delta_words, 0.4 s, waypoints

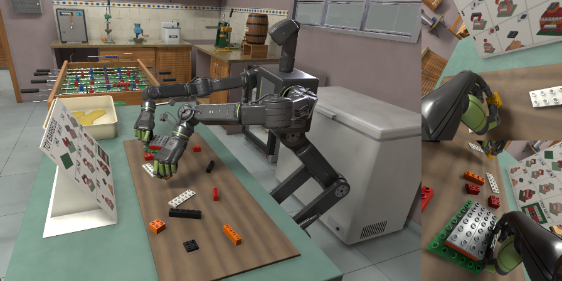R -251 563 1171, -1 100 -2, -8 -2 -100, 19, tips 17 23 106, 17 71 108, 6 44 75, -10 40 66, -22 39 59. L -130 533 857, 0 100 1, 56 -1 83, 8, tips 17 -30 106, 18 -62 107, 6 -44 66, -10 -42 59, -21 -40 53. Base. Camera 581, 2 42 91, 100 -4 0

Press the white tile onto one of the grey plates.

R left 7 down 6 away 1 tipleft 3 open 1t500500500i500499500m500500499r500500500l500500500 L right 0 close 2t500499499i500503498m500500500r500500499l500500500 B500500500
